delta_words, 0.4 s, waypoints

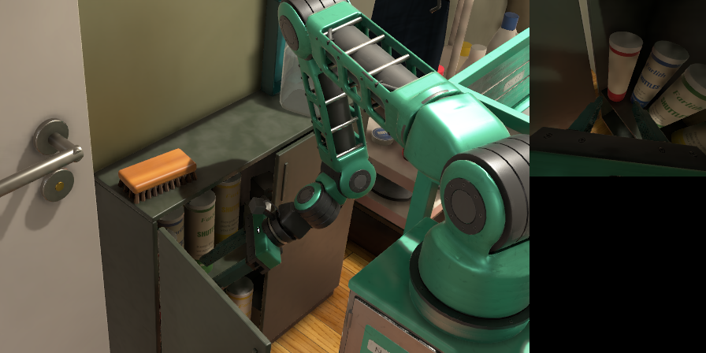R -44 1094 1083, -74 67 -5, -6 0 100, 70. Camera 1195, 4 61 79, 100 -7 0

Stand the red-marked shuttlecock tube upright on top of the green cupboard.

R left 72 near 7 tipaway 0 close 1
